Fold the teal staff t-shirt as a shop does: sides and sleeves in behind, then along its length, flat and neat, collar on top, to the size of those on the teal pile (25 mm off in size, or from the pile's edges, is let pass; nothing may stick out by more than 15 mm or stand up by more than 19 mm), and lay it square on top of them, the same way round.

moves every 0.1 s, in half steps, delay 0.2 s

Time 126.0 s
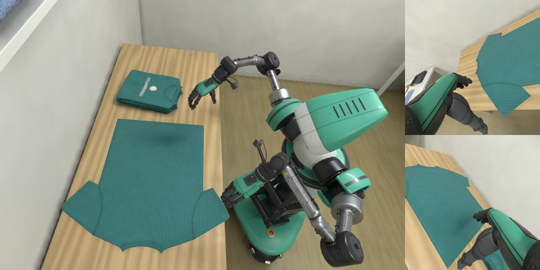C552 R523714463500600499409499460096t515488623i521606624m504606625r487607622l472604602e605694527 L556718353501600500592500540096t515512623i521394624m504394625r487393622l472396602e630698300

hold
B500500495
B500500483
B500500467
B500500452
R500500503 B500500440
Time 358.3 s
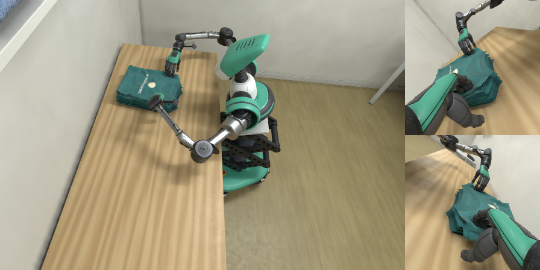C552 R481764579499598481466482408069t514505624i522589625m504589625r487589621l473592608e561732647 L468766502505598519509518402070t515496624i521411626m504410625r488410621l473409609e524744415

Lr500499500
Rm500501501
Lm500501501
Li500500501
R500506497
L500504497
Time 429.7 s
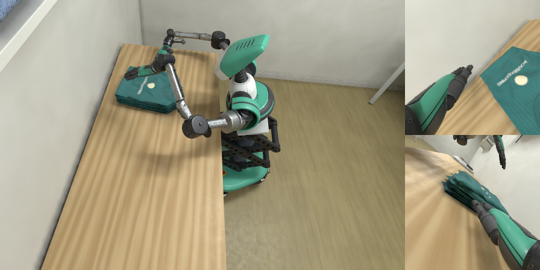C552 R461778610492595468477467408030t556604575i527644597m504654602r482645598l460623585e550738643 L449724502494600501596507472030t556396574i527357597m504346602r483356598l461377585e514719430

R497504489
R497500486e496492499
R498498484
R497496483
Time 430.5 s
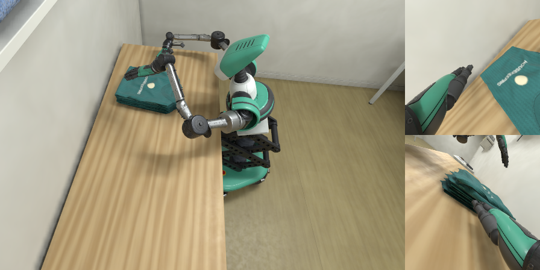C552 R460780604492595468477468408030t556604575i527644597m504654602r482645598l460623585e549738642 L449723502494600501596507472030t556396574i527357597m504346602r483356598l461377585e514719430

R497494486
R498492484
R500494486
R498496487
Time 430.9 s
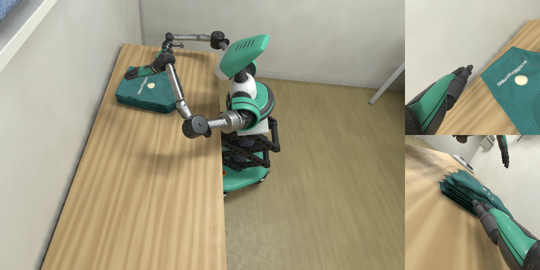C552 R459779601492595469477468408030t556604575i527644597m504654602r482645598l460623585e548737642 L449724502494600501596507472030t556396574i527357597m504346602r483356598l461377585e514719430

R498500487m500501499
R498500484
R498502484m500501498
R497500486m500500499
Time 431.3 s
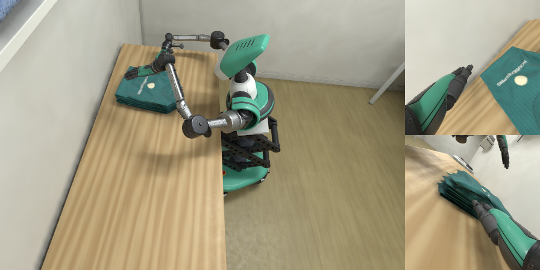C552 R459778599492594468477467408030t556604575i527644597m504655601r482645598l460623585e548737642 L449723502494600501596507472030t556396574i527357597m504346602r483356598l461377585e514719430

R498500487
R498500487m500498501
R498500487m500498502r500497503
R498500487
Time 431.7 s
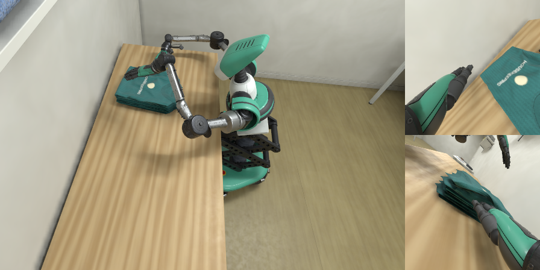C552 R458778596492594468477467408030t556604575i527644597m504654600r482645598l460623585e547738641 L449724502494600501596507472030t556396574i527357597m504346602r483356598l461377585e514719430

R498500490m500499502r500498501
R500502492m500498502r500501498
R500502494r500502497
R500502494m500499502r500501498
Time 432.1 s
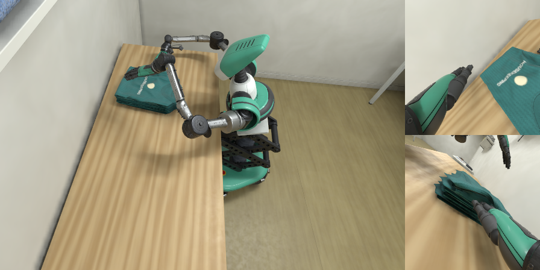C552 R458778594492594468477467409030t556604575i527644597m504653602r482643599l460623585e547738641 L449723502494600501596507472030t556396574i527357597m504346602r483356598l461377585e514719430

Rm501500500r500501499
R500500497m501500501
R500500497r500500501
hold
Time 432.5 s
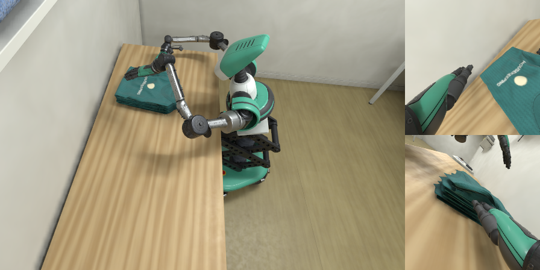C552 R458779593492594468477467409030t556604575i527644597m504653602r482645597l460623585e547738641 L449724502494600501596507472030t556396574i527357597m504346602r483356598l461377585e514719430

hold
hold
R500498500m500499500
Rm500500499
R500494500m500499501
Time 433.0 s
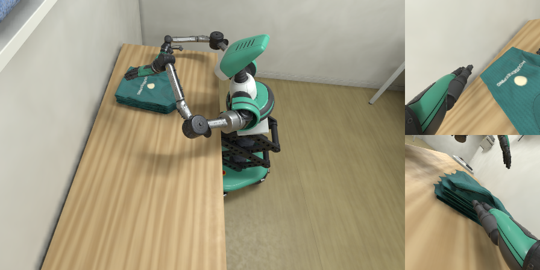C552 R458778593492594468477467409030t556604575i527644597m505654602r482645598l460623585e547738641 L449723502494600501596507472030t556396574i527357597m504346602r483356598l461377585e514719430

R500492500
R500488500
R500486500
R501486501m500501499
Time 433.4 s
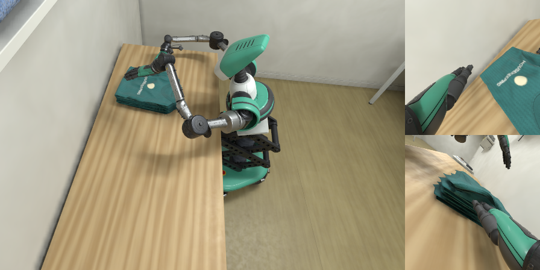C552 R458778593492595468477467408029t556604575i527644597m505653603r482645598l460623585e547738641 L449724502494600501596507472030t556396574i527357597m504346602r483356598l461377585e514719430

R502488504
R502490507
R502492510
R505494518
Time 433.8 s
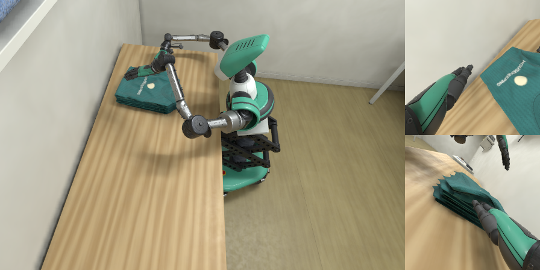C552 R458775593492595469477468408030t556604575i527644597m505653602r482645598l460623585e547737641 L449724502494600501596507472030t556396574i527357597m504346602r483356598l461377585e514719430

R506496525e510492504
R506498531
R506496534
R508496532
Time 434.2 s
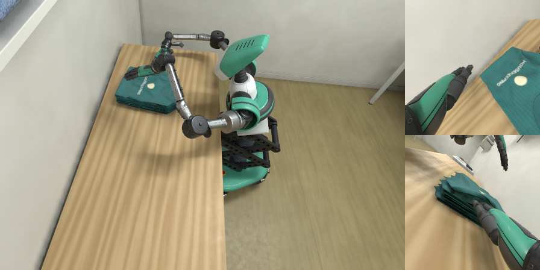C552 R459774597492595469477468408030t556604575i527644597m505653602r482645598l460623585e548736642 L449724502494600501596507472030t556396574i527357597m504346602r483356598l461377585e514719430

R506494531
R505494530
R505492530
R505490530
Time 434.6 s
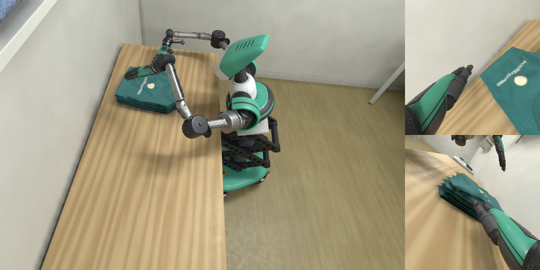C552 R460773604492595468477467408030t556604575i527644597m505654602r482645598l460623585e549736642 L449724502494600501596507472030t556396574i527357597m504346602r483356598l461377585e514719430

R505486527
R505484521
R505482513
R503480506
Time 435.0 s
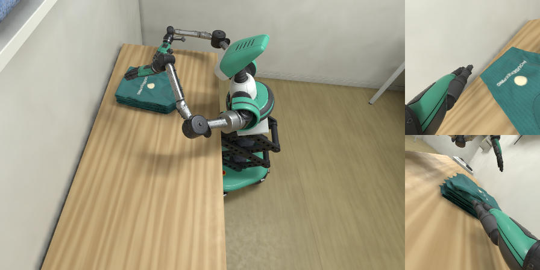C552 R461771610492595468477467408030t556604575i527644597m505654602r482645598l460623585e550736643 L449724502494600501596507472030t556396574i527357597m504346602r483356598l461377585e514719430

R500476500
R500470497500502500500
R501466493503504500500
R501464490e504482501
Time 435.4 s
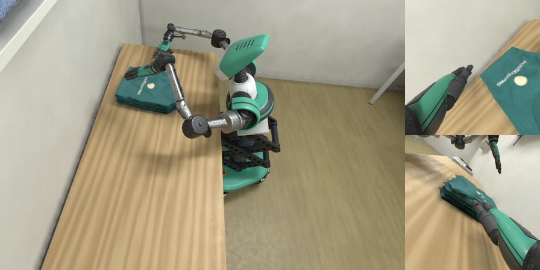C552 R461767611492595468477467408030t556604575i527644597m505654602r482645598l460623585e550735643 L449724502494600501596507472030t556396574i527357597m504346602r483356598l461377585e514719430

R501466490
R500470489500502500500
R500478489
R500484492500502500500
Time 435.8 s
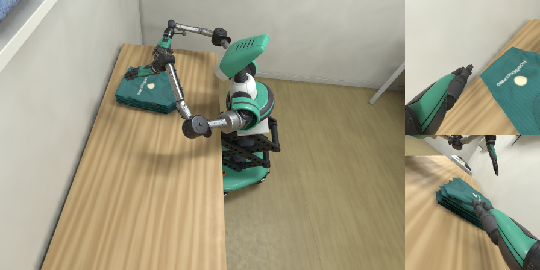C552 R461760609491595470475469408030t556604575i527644597m505654602r482645598l460623585e550732643 L449724502494600501596507472030t556396574i527357597m504346602r483356598l461377585e514719430

R501488493
hold
hold
hold
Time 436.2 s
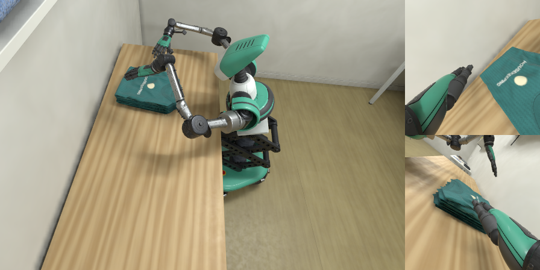C552 R461757608491595470474469409030t556604575i527644597m505654602r482645598l460623585e551731643 L449724502494600501596507472030t556396574i527357597m504346602r483356598l461377585e514719430

R504502498
R508504494
R517508488497500500500
R525510482496500502500
R533516477493500502500
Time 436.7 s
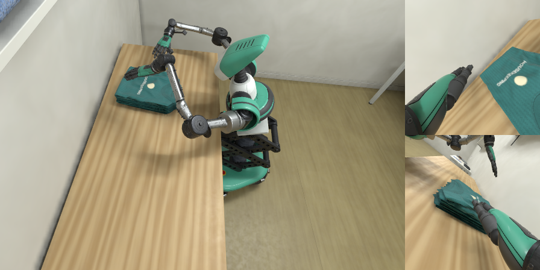C552 R462757607491595470474469409030t556604575i527644597m505654602r482645598l460623585e552731643 L449724502494600501596507472030t556396574i527357597m504346602r483356598l461377585e514719430

R538520472492500503500
R539526471492500503500
R535526472492500503500
R529526475493500502500
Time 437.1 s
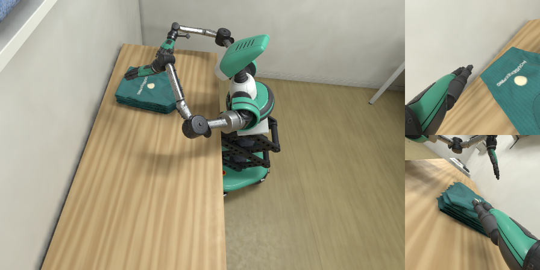C552 R468761602490594466474465410030t556604575i527644597m505654602r482645598l460623585e558734646 L449724502494600501596507472030t556396574i527357597m504346602r483356598l461377585e514719430

R522526480493500502500
R517530483493500502500
R512530484494500500500
R511530486494500500500
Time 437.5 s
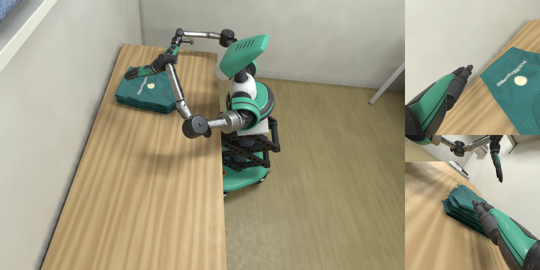C552 R474766597488592462475460412030t556604575i527644597m505654602r482645598l460623585e565736649 L449724502494600501596507472030t556396574i527357597m504346602r483356598l461377585e514719430

R508530489
R505526491
R503522491499500501500
R501520493
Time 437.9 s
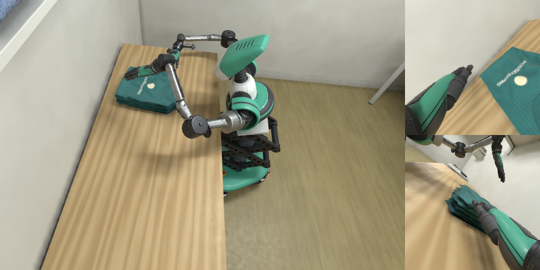C552 R476773594488590458475457413030t556604575i527644597m505654602r482645598l460623585e567738649 L449724502494600501596507472030t556396574i527357597m504346602r483356598l461377585e514719430

R500518494
R500516494
R500512494
R500510494
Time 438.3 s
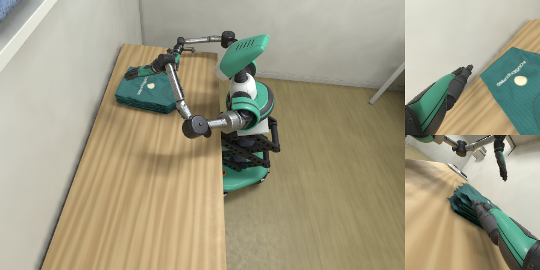C552 R476777593487590458475456414030t556604575i527644597m505654602r482645598l460623585e567739649 L449724502494600501596507472030t556396574i527357597m504346602r483356598l461377585e514719430

R500508494m500499501
R498508493e493494499
R498506493i500499501
R498504493m500498503
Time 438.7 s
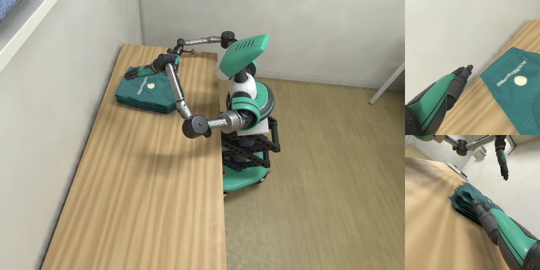C552 R476779592487590457475455414031t556604575i527644596m505655600r482645598l460623585e567739649 L449723502494600501596507472030t556396574i527357597m504346602r483356598l461377585e514719430

R500504494i499498502m500497503
R500504494
Rm499497504
Ri500498502m500497504
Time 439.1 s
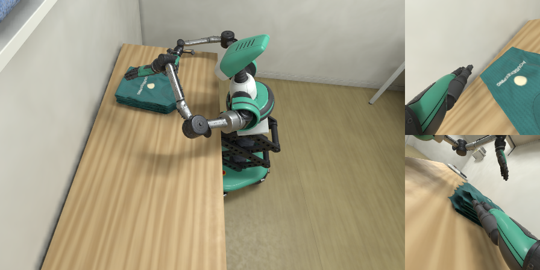C552 R476780591487589457475455414031t556604575i527645595m505655600r482645597l460623585e566739649 L449723502494600501596507472030t556396574i527357597m504346602r483356598l461377585e514719430

Rm500496504
Ri500497503
R500504497m500496504
hold
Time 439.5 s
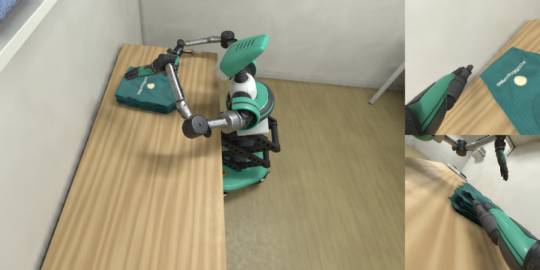C552 R476779591487589456475454415030t556604575i527644596m504654601r482645597l460623585e566739649 L449723502494600501596507472030t556396574i527357597m504346602r483356598l461377585e514719430

R500500497
R500496497
R499488499i500498503m500496504r500499500
R499480499
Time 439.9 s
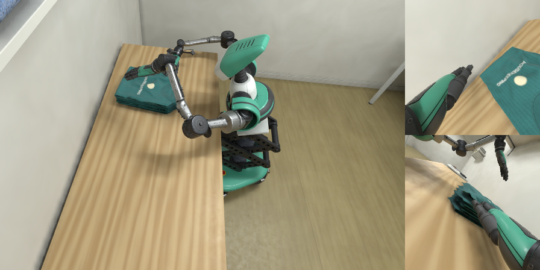C552 R476779590487589456475454415029t556604575i526643597m504653602r482645597l460623585e566739649 L449723502494600501596507472030t556396574i527357597m504346602r483356598l461377585e514719430

R499472499
R497468500i500501499m500500501r500501500
R493468502i500502498m500502498
R486472503m500503497
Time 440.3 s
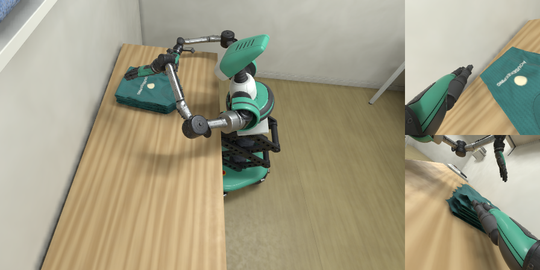C552 R476775590487590458475456414027t556604575i526641599m504650605r482644597l460623585e566738649 L449724502494600501596507472030t556396574i527357597m504346602r483356598l461377585e514719430

R468478508
R449482512
R442490514
R442498514
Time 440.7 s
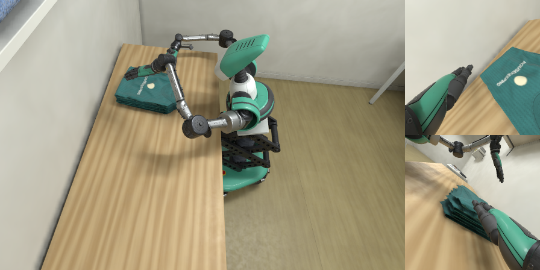C552 R472770591487590458475456414029t556604575i527644597m504653602r482645598l460623585e563737648 L449723502493600501596507472030t556396574i527357597m504346602r483356598l461377585e514719430

R444508513
R447514512
R458518509501500501500e460520478
R472520506e474526484
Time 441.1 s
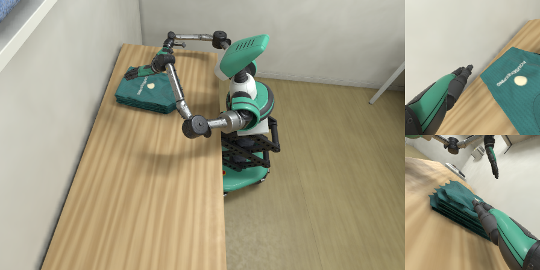C552 R459770594488590457475456414030t556604575i527644597m504653602r482645598l460623585e552737644 L449723502493600501596507472030t556396574i527357597m504346602r483356598l461377585e514719430

R489522503e486524492
R496522502e497516497
R500522500
R501522499
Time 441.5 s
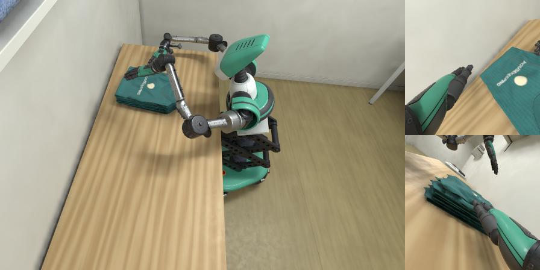C552 R454774595488590457476456414030t556604575i527644597m504653602r482645598l460623585e546742640 L449724502494600501596507472030t556396574i527357597m504346602r483356598l461377585e514719430

R501518499
R501516499
R500512497
R500508497501500499500
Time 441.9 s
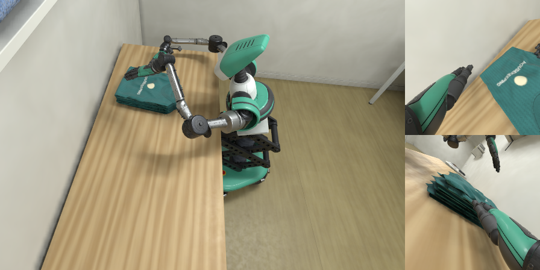C552 R454778595487590457475456414030t556604575i527644597m504654601r482645598l460623585e546744640 L449723502494600501596507472030t556396574i527357597m504346602r483356598l461377585e514719430

hold
R500504500m500498503
Ri500499501
Rm499497504r500499500
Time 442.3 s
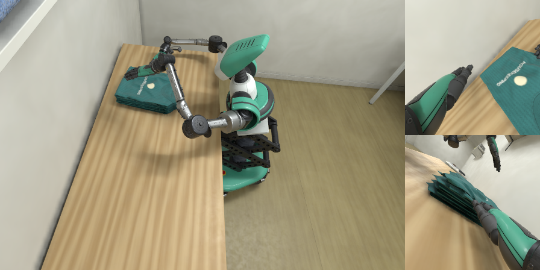C552 R454779595487589457475455414031t556604575i527644596m505655600r482645597l460623585e545744640 L449723502494600501596507472030t556396574i527357597m504346602r483356598l461377585e514719430

Ri500498501
R501502499m499496504
R501500499
R500494500i500499502
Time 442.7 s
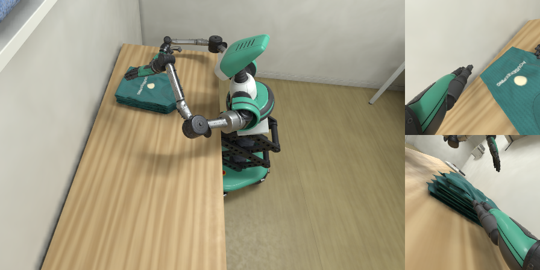C552 R454780595487589457476455414030t556604575i527644596m505655601r482644597l460623585e545744640 L449723502494600501596507472030t556396574i527357597m504346602r483356598l461377585e514719430

R500490500i500499502
R500484500m499497503
R500478500i501500500
R500472500i500501499
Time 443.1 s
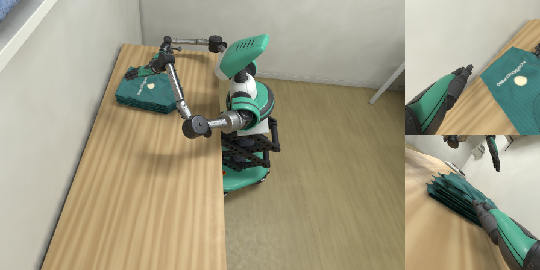C552 R454778595488590457475456414029t556604575i526643598m505653603r482644597l460623585e545744640 L449724502494600501596507472030t556396574i527357597m504346602r483356598l461377585e514719430

R500470500i500501499m500501499
R500464500m501502498
R500462500500502500500
R503460500500506500500
